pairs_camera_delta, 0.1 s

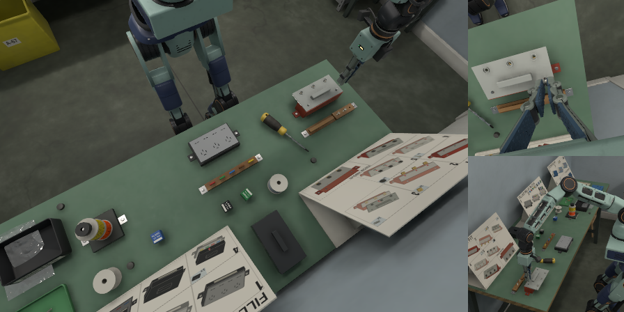R 374 -263 743, -5 33 94, 85 -48 21, 8. Base. Camera 701, 5 -33 -94

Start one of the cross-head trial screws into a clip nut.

position x=-14 y=-12 z=+4 rotation rx=+1.1 ry=-8.3 rz=-23.7 grip=-8 | base forward=+0 left=+0 turn_left=+0.0
